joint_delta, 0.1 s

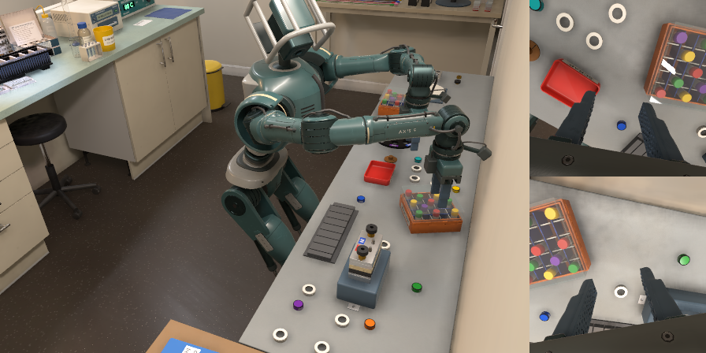R joints 116 37 -112 67 110 -93 2, 562 -290 181, 0 -1 -100, 40 -91 1, 51. L joints 101 6 -81 78 99 -102 98, 450 -37 182, -1 0 -100, 40 -92 0, 50. Torso joints 337. Base. Camera 604 -1362 915, -37 75 -55, 91 41 -5

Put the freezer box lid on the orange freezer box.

done
